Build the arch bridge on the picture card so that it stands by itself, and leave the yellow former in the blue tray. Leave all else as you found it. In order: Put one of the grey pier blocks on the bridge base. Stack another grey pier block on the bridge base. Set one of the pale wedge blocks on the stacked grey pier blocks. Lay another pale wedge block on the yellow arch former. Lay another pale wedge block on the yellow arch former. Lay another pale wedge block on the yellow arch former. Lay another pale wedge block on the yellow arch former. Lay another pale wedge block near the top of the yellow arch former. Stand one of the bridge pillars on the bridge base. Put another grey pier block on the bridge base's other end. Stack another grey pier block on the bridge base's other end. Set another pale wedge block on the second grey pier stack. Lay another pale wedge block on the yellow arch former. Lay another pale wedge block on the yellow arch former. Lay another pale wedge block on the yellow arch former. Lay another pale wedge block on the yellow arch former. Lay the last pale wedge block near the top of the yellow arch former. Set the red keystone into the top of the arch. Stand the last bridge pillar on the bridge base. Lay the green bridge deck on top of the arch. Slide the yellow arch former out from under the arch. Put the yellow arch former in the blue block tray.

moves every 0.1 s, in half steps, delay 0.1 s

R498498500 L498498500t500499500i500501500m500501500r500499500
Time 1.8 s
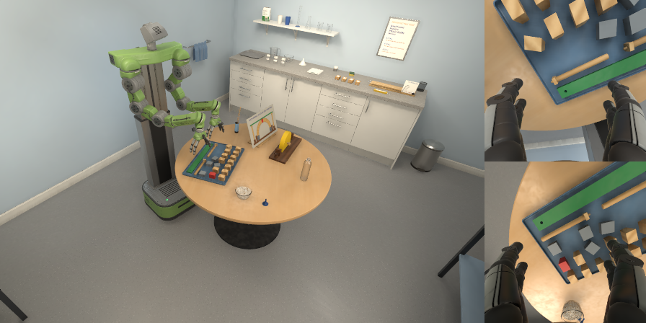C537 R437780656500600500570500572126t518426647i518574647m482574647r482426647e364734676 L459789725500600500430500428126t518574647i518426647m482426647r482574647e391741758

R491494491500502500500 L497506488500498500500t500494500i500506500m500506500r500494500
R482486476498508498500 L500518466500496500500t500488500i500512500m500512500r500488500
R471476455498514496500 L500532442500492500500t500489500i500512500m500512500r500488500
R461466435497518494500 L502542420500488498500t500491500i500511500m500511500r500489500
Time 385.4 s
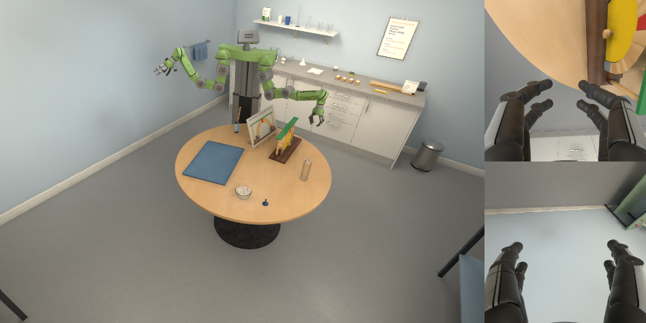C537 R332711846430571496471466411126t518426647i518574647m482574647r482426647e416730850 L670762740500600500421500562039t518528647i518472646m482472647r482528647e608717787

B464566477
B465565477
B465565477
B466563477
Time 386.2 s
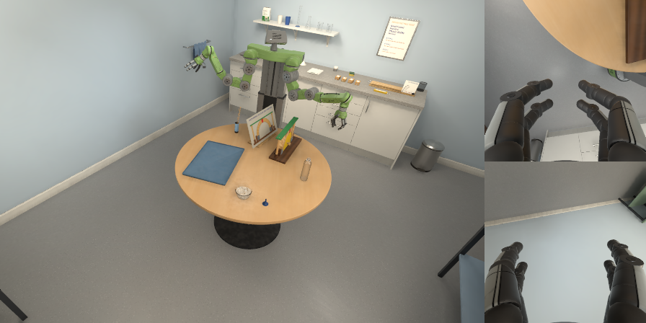C537 R393710881430571505459465415126t518426647i518574647m482574647r482426647e476730874 L713762732500600500430500572039t518528647i518472646m482472647r482528647e659717786

B474548483
B476544484
B478540485
B480535487
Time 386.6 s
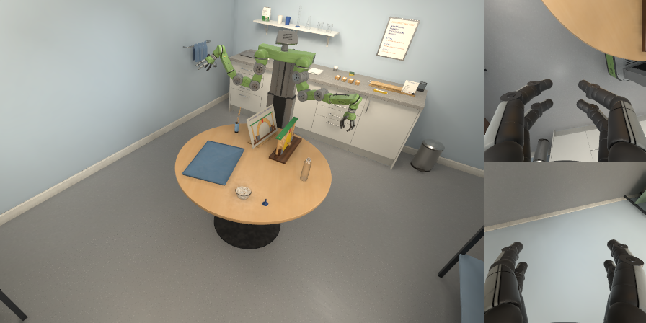C537 R417710892430571508455465418126t518426647i518574647m482574647r482426647e500730881 L729763727500600500434500575039t518528647i518472646m482472647r482528647e678716784

B483530489
B486525491
B489520493
B492514495
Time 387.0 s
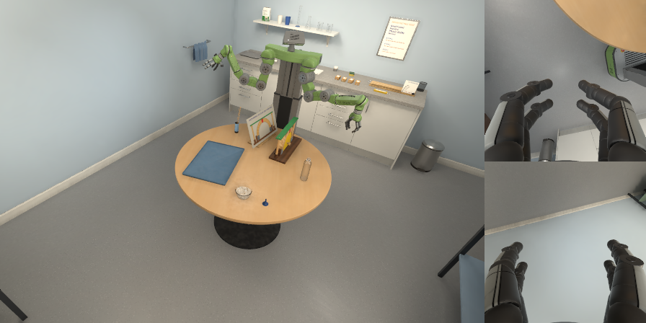C537 R431710899430571511453465419126t518426647i518574647m482574647r482426647e516730885 L739763724500600500436500577039t518528647i518472646m482472647r482528647e690716782

B496508497
hold
hold
hold
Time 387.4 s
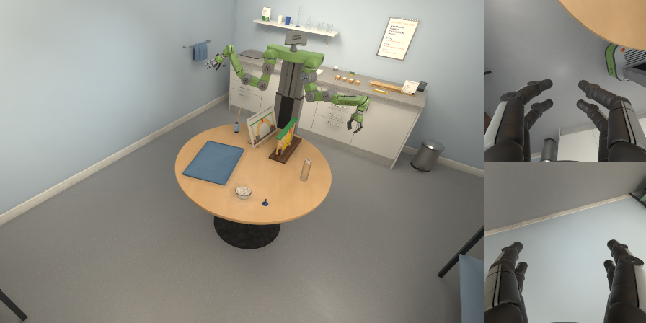C537 R435710900430571511452465419126t518426647i518574647m482574647r482426647e521730886 L741763723500600500437500578039t518528647i518472646m482472647r482528647e694716782

hold
hold
hold
hold
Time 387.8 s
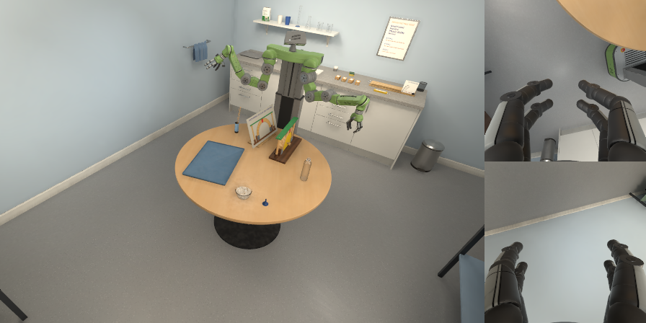C537 R434711900430571511452466419126t518426647i518574647m482574647r482426647e521730886 L740762723500600500437500578039t518528647i518472646m482472647r482528647e694716781

hold
hold
hold
L485504504500504504500
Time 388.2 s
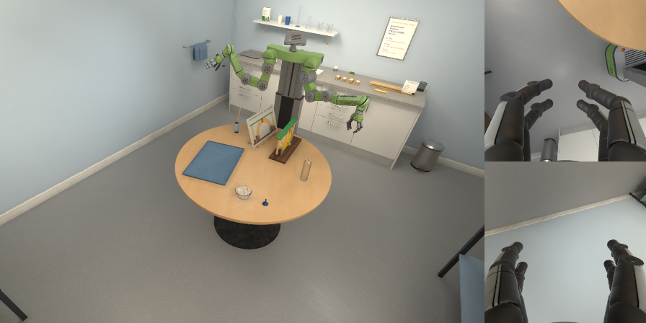C537 R434711900430571511452466419126t518426647i518574647m482574647r482426647e521730886 L740762723500600500437500578039t518528647i518472646m482472647r482528647e694717781

Re502500500 L469512507499510508500e489520507
L449522509499516514500e480526514
L431530509498520518500e476520516
L414534511498524522500e470520519
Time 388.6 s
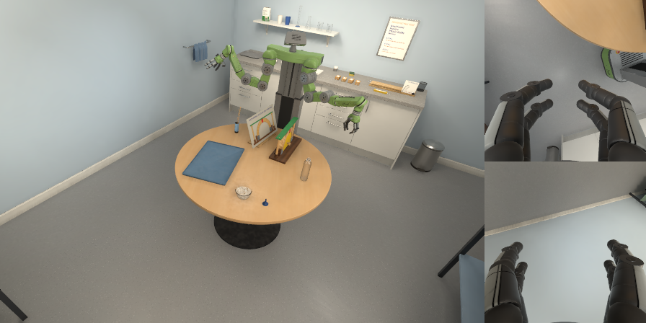C537 R434710900430571511452466419126t518426647i518574647m482574647r482426647e521730886 L732766724493600500444496583039t518528647i518472646m482472647r482528647e692720783

L406540514497528524500e468528519
L402542514499530526500e468528519
L400542512499530526500e470522515
L400542512499530526500e470520515
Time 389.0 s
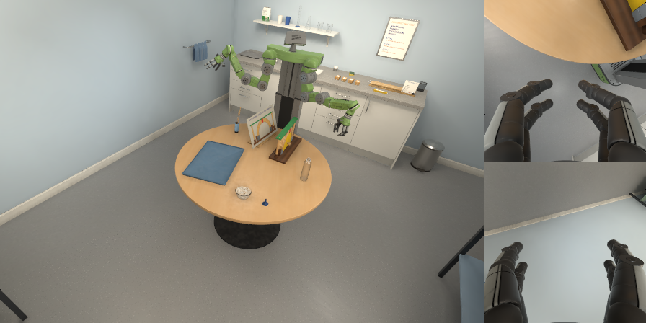C537 R434711900430571511452466419126t518426647i518574647m482574647r482426647e521729886 L712774726477597501463490592039t518528647i518472646m482472647r482528647e685726788

L402544512499528528500e472522513
L400544512499528528500
L400544512497530528500
L400544514497530526500
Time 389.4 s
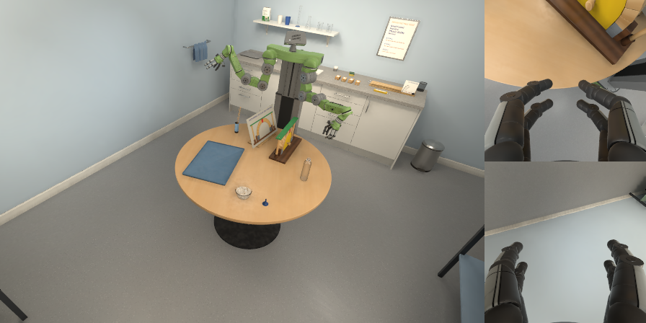C537 R434711900430571511452466419126t518426647i518574647m482574647r482426647e521729886 L690783727461592506485487598039t518528647i518472646m482472647r482528647e678730790

L402544514497530526500
L400544512499530526500
L400544512499528526500
L402542510497528526500
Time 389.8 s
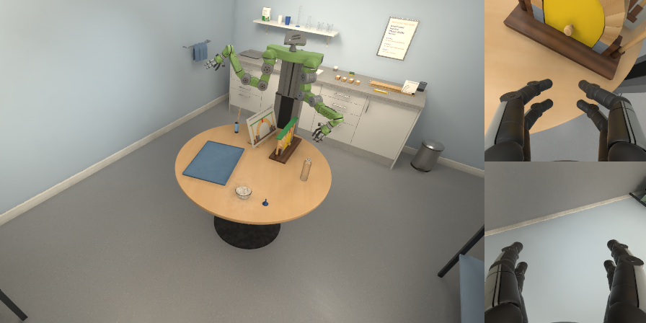C537 R434711900430571511452466419126t518426647i518574647m482574647r482426647e521729886 L668793730447583516510488599039t518528647i518472646m482472647r482528647e672735791

L402542510497528526500
L402542510497528526500
L406542512497528526500
L415536509497524524500
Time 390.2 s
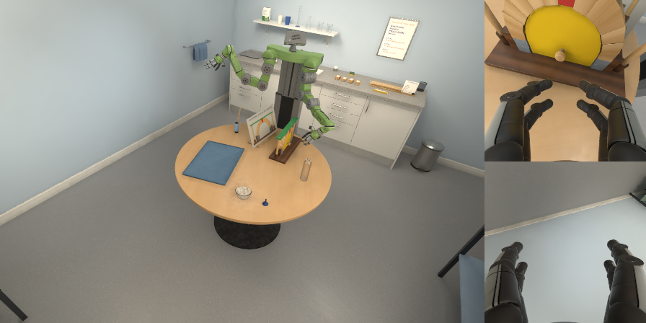C537 R434711900430571511452466419126t518426647i518574647m482574647r482426647e521729886 L647802732437573527532493595039t518528647i518472646m482472647r482528647e667740789

L429530509498520520500
L447522504499514514500
L465516504497510510500
L484508502
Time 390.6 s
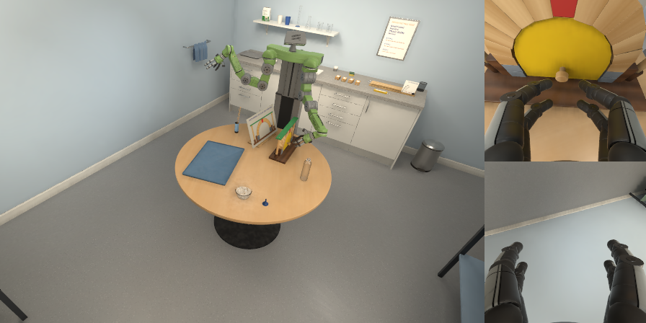C537 R434711900430571511452466419126t518426647i518574647m482574647r482426647e521729886 L632808733433565535545499589039t518528647i518472646m482472647r482528647e663745785

hold
L500498502500500500500
hold
L500500502
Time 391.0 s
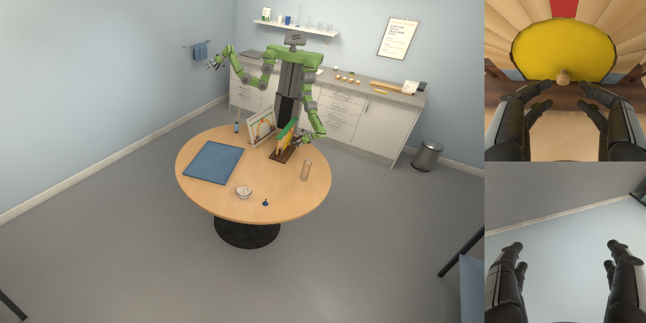C537 R434711900430571511452466419126t518426647i518574647m482574647r482426647e521729886 L631808734432565536547500588039t518528647i518472646m482472647r482528647e662746784

L492510503
L479522506500502502500t500497500i500502500m500503500r500497500
L475526509t500493498i500509498m500509498r500491498
L477526512500502500500t500498500i500502500m500502500r500498500
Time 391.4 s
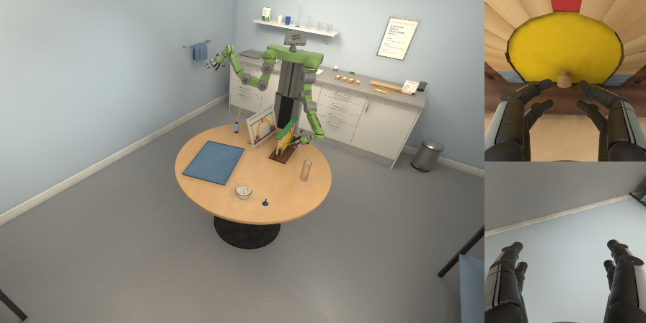C537 R434711900430571511452466419126t518426647i518574647m482574647r482426647e521729886 L628811734432564536547500588037t518526647i518473646m482473647r482526647e661747784

L479522512
L481518510
L483518512
L485516510
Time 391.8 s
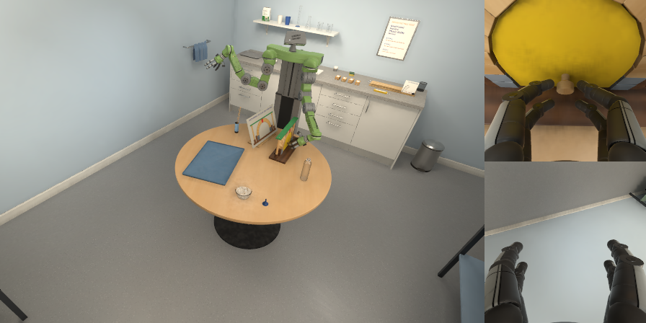C537 R434711900430571511452466419126t518426647i518574647m482574647r482426647e521729886 L623816736433564537548500588034t518525647i518475646m482475646r482525647e659750786

L493508507
L498502504
hold
Le500518502
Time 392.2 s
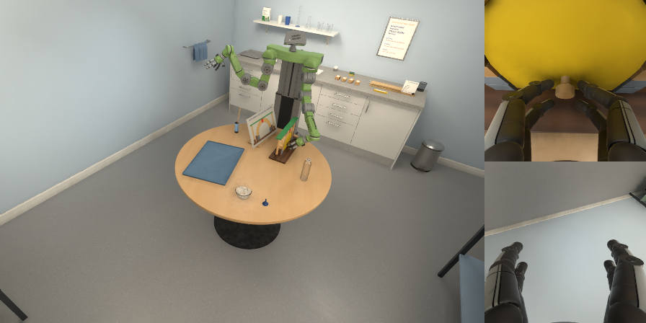C537 R434711900430571511452466419126t518426647i518574647m482574647r482426647e521729886 L621818738433564537548500588034t518525647i518475646m482475646r482525647e659751787

hold
hold
Lt500498500i500502500m500502500r500498500
L498500502t500494498i500507498m500508498r500492498
Lt500486496i500519494m500519494r500481494
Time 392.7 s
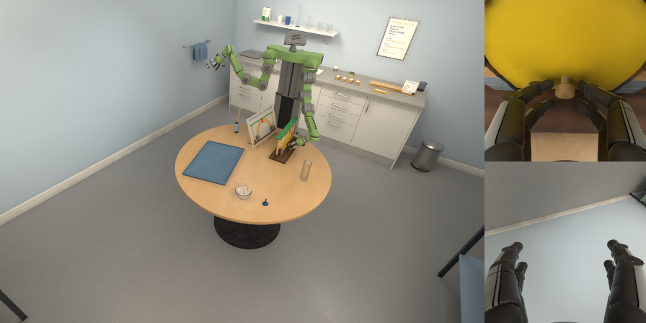C537 R434711900430571511452466419126t518426647i518574647m482574647r482426647e521729886 L621818738433564537548500588034t518525647i518475646m482475646r482525647e659753787

Lt500484494i500522492m500522492r500478492
Lt500486495i500520493m500519493r500480492
Li500515494r500489496
Lt501491497i500513495m500505498r500495498
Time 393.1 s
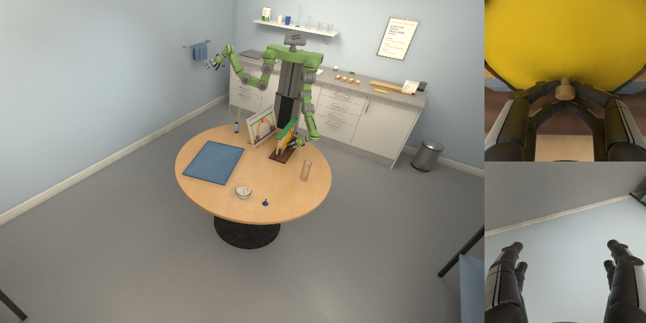C537 R434711900430571511452466419126t518426647i518574647m482574647r482426647e521729886 L621818738433564537548500588013t518515644i518486643m482494641r482506641e658753787

Lt501489497i500515495m500507498r500493498
Lt501487496i500517494m500509497r500490497
Lt500484494i500522491m500514494r500486494
Lt500481491i500526486m500518490r500482490
Lt500478489i500530483m500521487r500479487
L502498500t500480490i500527485m500519489r500481489
Re502500500 L508498497t500487494i500519491m500511495r500490494e503506494
L515498492t501490496i500515494m500507497r500493497
L523498488t501488495i500517492m500509496r500491495
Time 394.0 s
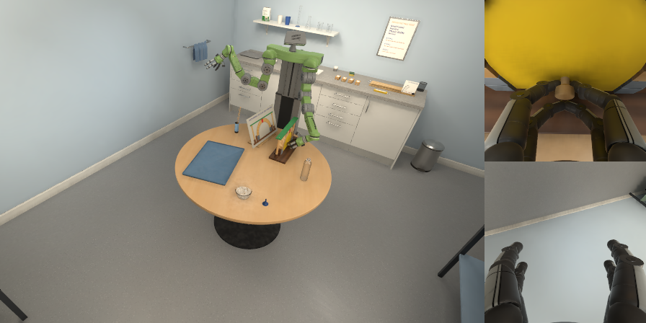C537 R434711900430571511452466419126t518426647i518574647m482574647r482426647e521729886 L621818737433564537548500588011t518514645i518487644m482494642r482505642e658753787

L528500485t501485494i500522489m500513493r500486493
L530500485t500482492i500526486m500518490r500482490
L530498485t500479490i500530483m500521487r500479487
L532498485t500477487i500534479m500525484r500476484
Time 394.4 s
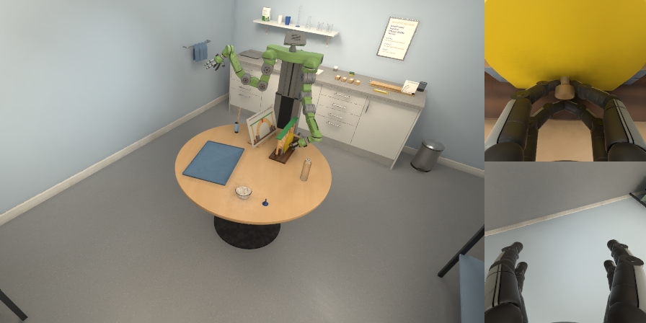C537 R434711900430571511452466419126t518426647i518574647m482574647r482426647e521729886 L626818735433564537548500588011t518513645i518487645m482494642r482505642e660752784

L530498485t500482491i500527485m500518490r500482490
L530498487t500489496i500518492m500509496r500491496
L530498487t501491497i500516493m500506497r500493497
L525496489m500507497
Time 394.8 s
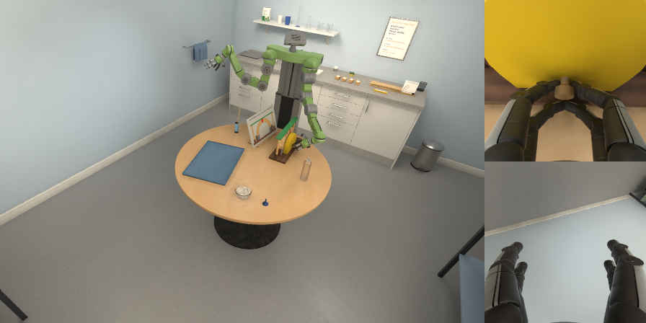C537 R434711900430571511452466419126t518426647i518574647m482574647r482426647e521729886 L632818731433564537548500588010t518513644i518487645m482495642r482505642e663751780

L521496490
L519496490t500487494i500520490m500512494r500489494
L517498494t500485492i500524487m500515491r500485491
L510498497t500482491i500527485m500519489r500482489
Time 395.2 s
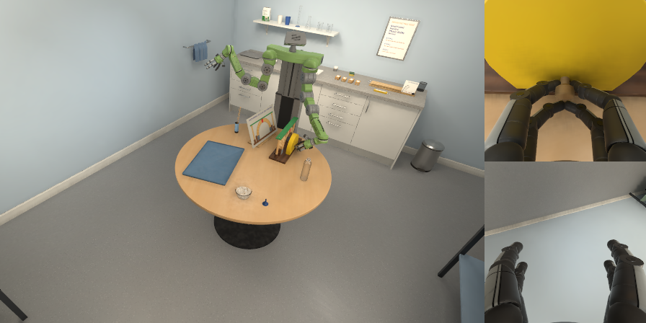C537 R434711900430571511452466419126t518426647i518574647m482574647r482426647e521729886 L637818729433564537548500588011t518513645i518487645m482494642r482505642e666749776

Lt500479490i500531482m500522487r500478487
Lt501485493i500524488m500514492r500486492
Lt501491496i500516493m500507497r500493497
L502498500
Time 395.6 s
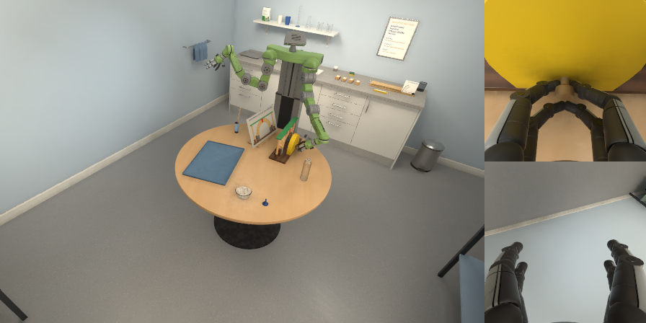C537 R434711900430571511452466419126t518426647i518574647m482574647r482426647e521729886 L638818728433564537548500588010t518513645i518487645m482494642r482505642e666749776

Lt500489495i500518491m500509495r500491495
Lt500494498i500510496m500505498r500495498
Lt500499500i500500501m500501500r500499500
Lt500501500i500499500m500499500r500501500
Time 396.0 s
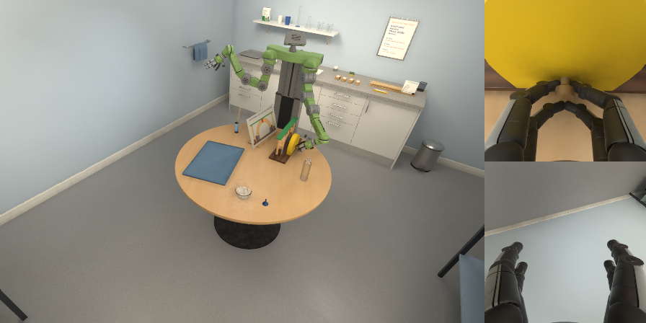C537 R434711900430571511452466419126t518426647i518574647m482574647r482426647e521729886 L638818728433564537548500588011t518514645i518486645m482494642r482506642e666749776

Lt500501500i500498500m500499500r500501500
Lt500502500i500498500m500498500r500502500
Lt500503500i500497500m500498500r500502500
Lt500510501i500490501m500488502r500513502
L502498502t500512501i500487501m500486503r500515503
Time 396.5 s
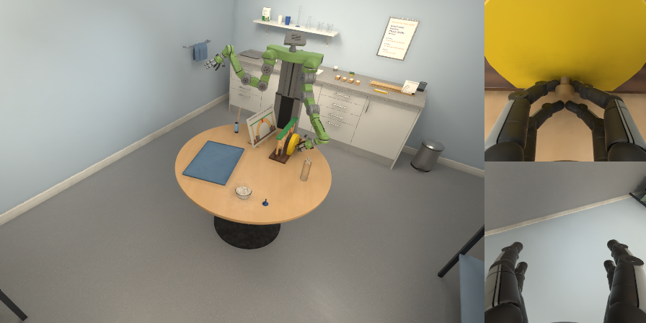C537 R434711900430571511452466419126t518426647i518574647m482574647r482426647e521729886 L638818728433564537548500588016t518516645i518484645m482491643r482508643e666749775

Lt500510501i500490501m500487503r500514503
Lt500504501i500496501m500491502r500509502
Li500498501
Li500499501
